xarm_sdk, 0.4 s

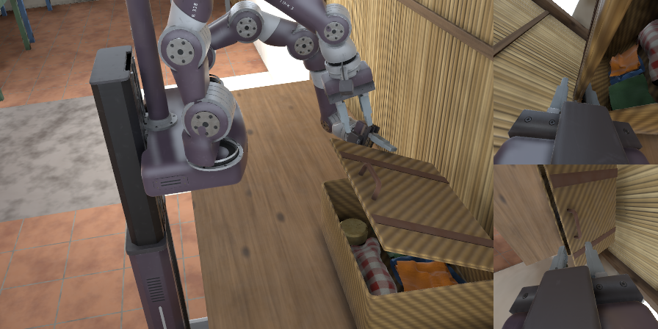R 370 -254 474, 24 -2 -97, 97 -8 24, 36. L 532 -61 246, 40 -91 -7, -37 -10 -92, 30. Base. Camera 29 -1181 1011, 9 83 -54, 99 -15 -8
right.set_servo_cartesian([369.7, -254.3, 473.9, 166.0, -0.2, 85.6])
right.set_gripper_position(329)
left.set_servo_cartesian([531.7, -61.3, 246.2, -94.0, -22.2, -154.7])
left.set_gripper_position(267)
base.move(0.0, 0.0, 0.0)

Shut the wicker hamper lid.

right.set_servo_cartesian([372.9, -254.0, 467.1, 166.7, -0.4, 86.1])
left.set_servo_cartesian([531.9, -61.2, 247.1, -93.9, -22.3, -154.8])
left.set_gripper_position(263)
base.move(0.0, 0.1, 0.0)
